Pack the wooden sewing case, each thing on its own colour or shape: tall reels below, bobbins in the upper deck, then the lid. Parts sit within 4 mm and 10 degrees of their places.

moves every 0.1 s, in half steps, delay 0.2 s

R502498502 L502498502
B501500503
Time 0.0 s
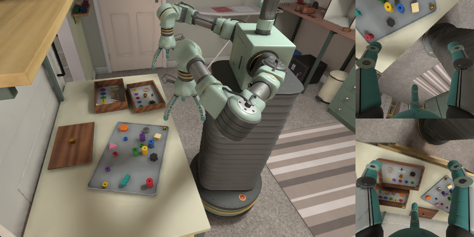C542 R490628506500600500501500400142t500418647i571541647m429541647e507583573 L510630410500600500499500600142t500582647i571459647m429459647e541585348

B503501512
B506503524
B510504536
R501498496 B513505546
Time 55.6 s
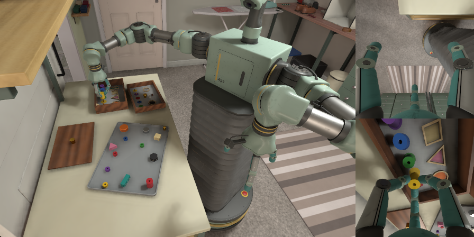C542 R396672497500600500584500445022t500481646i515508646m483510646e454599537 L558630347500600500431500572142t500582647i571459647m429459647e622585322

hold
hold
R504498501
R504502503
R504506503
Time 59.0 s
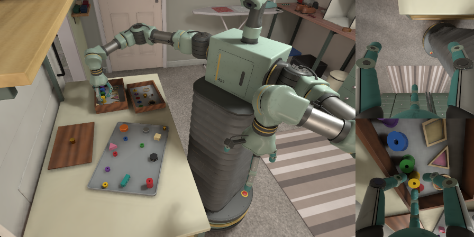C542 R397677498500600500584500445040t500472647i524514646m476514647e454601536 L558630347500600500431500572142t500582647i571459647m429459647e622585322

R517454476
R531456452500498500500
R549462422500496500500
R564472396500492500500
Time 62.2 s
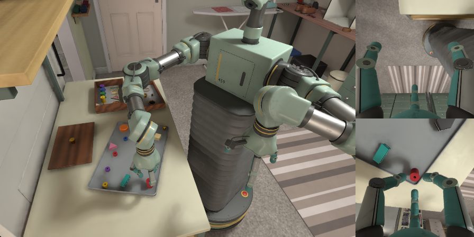C542 R477672362500600500600500491041t500471647i524514646m475514647e463604432 L558630346500600500431500572142t500582647i571459647m429459647e622585322

hold
hold
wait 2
R499498504
R497498506
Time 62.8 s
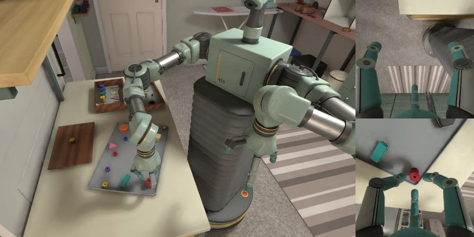C542 R477674362500600500600500491041t500471647i524514646m475514647e463605431 L558630346500600500431500572142t500582647i571459647m429459647e622585322

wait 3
R499498504
R499500504
R499506506
R499510506
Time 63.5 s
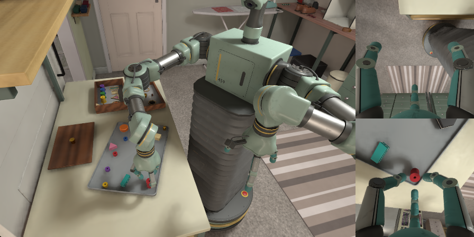C542 R477674362500600500600500491041t500471647i524514646m475514647e463606431 L558630346500600500431500572142t500582647i571459647m429459647e622585322

R499512506
R501512504
R501512504
R501512504
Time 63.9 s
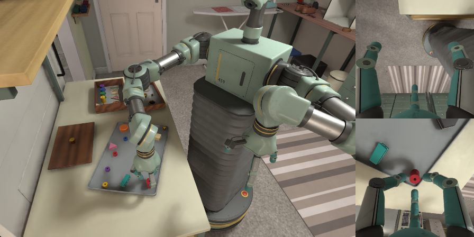C542 R477675362501600500600499491041t500471647i524514646m475514647e463607432 L558630346500600500431500572142t500582647i571459647m429459647e622585322

R500514502
R500514502
R500512502
R501508504
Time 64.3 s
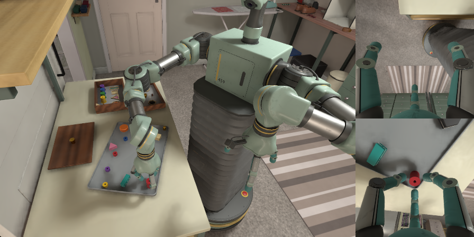C542 R477678363500600500600500491041t500471647i524514646m475514647e463608432 L558630346500600500431500572142t500582647i571459647m429459647e622585322

R501504504
hold
hold
hold
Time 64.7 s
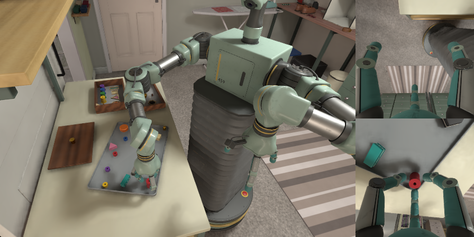C542 R477680362500600500600499491041t500471647i524514646m475514647e464609432 L558630346500600500431500572142t500582647i571459647m429459647e622585322

Rt500505500i496498500m505498500
hold
Rt500505500i496498500m505497500
Rt500505500i496498500m504497500
Rt500505500i496498500m504497500
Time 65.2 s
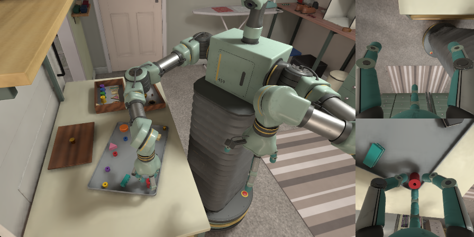C542 R477680363500600500600500491035t500475647i522513646m478513647e464610432 L558630346500600500431500572142t500582647i571459647m429459647e622585322

Rt500505500i496498500m505497500
Rt500505500i496497500m505497500
Rt500501499i499499499m502499499
Rt500505497i494496497m507496496
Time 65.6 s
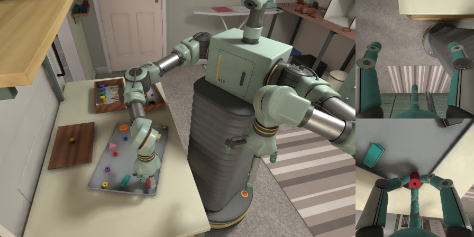C542 R477680363500600500600500491025t500480647i518510647m483510647e464610432 L558630346500600500431500572142t500582647i571459647m429459647e622585322

Rt500509495i489494494m512493493
R500494502t500512495i486492493m514491492
R500482502t500511496i486493493
R499468506
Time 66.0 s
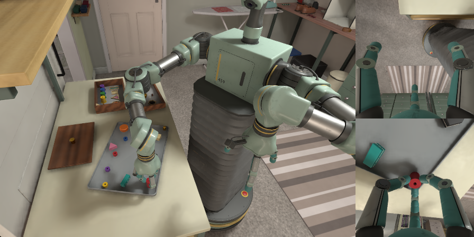C542 R477680363500600500600500491022t500481646i517509646m484510646e464610432 L558630346500600500431500572142t500582647i571459647m429459647e622585322

R494452513t500507497i491495496m509494496
R484442528500496500500
R471442553500490500500
R455446577500482500500m510494495
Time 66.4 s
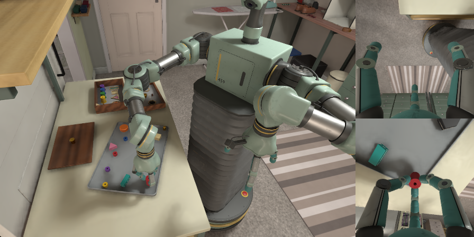C542 R476675363500600500600500491022t500482646i517510646m484510647e463607432 L558630346500600500431500572142t500582647i571459647m429459647e622585322

R440460601500474500500
R430470616500468500500
R425480625502462500500
R424484627502458500500
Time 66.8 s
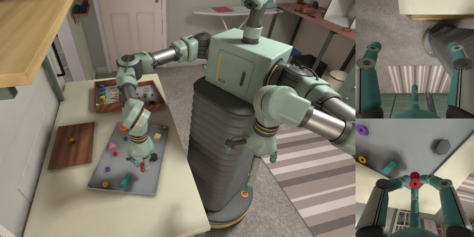C542 R469668375500600499600500501022t500481646i517510646m484510647e455601442 L558630346500600500431500572142t500582647i571459647m429459647e622585322

R424490629502454500500
R424490627500450500500
R427490625500450500500
R427492621500450500500
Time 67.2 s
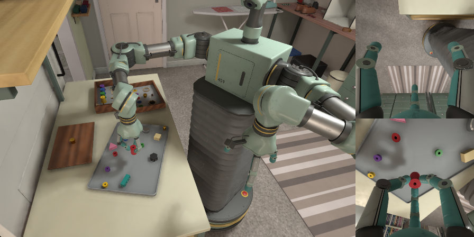C542 R456666395500600500597500524022t500481646i517510646m484510647e446597461 L558630346500600500431500572142t500582647i571459647m429459647e622585322

R430490618500448500500
R430492616500448500500
R432492614502448500500
R432492614502448500500
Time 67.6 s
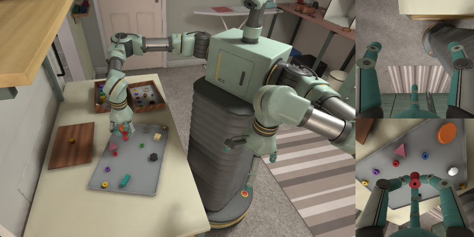C542 R445665414500600500586500550022t500481646i517510646m484510647e442594481 L558630346500600500431500572142t500582647i571459647m429459647e622585322

R432492614502448500500
R432490614500450500500
R432490616500450500500
R430490618500448500500i490496496
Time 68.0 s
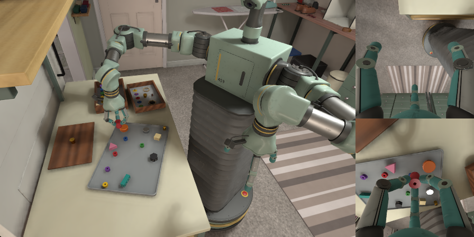C542 R433664432500600500569500573022t500481646i517510646m484510647e442592499 L558630346500600500431500572142t500582647i571459647m429459647e622585322

R427492621500448502500
R427490623500448502500
R425490625502452502500
R424490627502454500500
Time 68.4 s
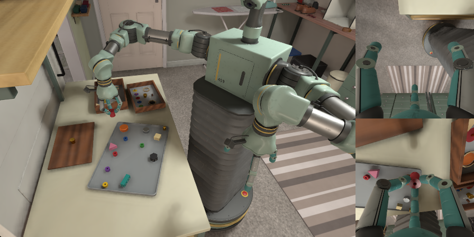C542 R422663450500600500546500589022t500482646i517510646m484510647e445591514 L558630347500600500431500572142t500582647i571459647m429459647e622585322

R424494627502456500500
R427500623500460500500
R434512612500466500500
R445524597500474500500
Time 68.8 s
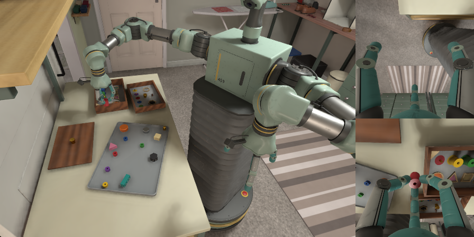C542 R409662470500600500523500597022t500482646i517510646m484510647e449591527 L558630347500600500431500572142t500582647i571459647m429459647e622585322

R460536571502482502500
R474542547502488502500
R487538524
R496528512
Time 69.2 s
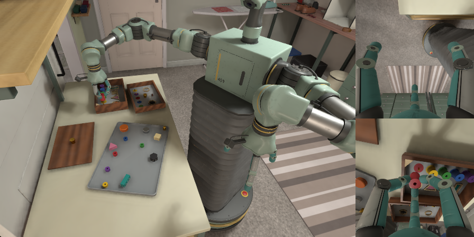C542 R401666485500600500509500600022t500482646i517510646m484510647e451593532 L558630347500600500431500572142t500582647i571459647m429459647e622585322

R499514504
hold
hold
hold
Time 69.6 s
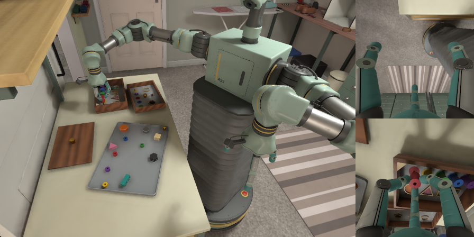C542 R399671487500600501507499600022t500482646i517510646m484510647e451595532 L558630347500600500431500572142t500582647i571459647m429459647e622585322

hold
hold
R504496497498500500500
R507496495
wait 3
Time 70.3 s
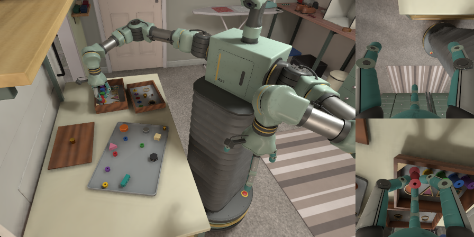C542 R399671487500600500507500600022t500482646i517510646m484510647e451595532 L558630347500600500431500572142t500582647i571459647m429459647e622585322

hold
R502500500
R504504501
R504508501
R504510501
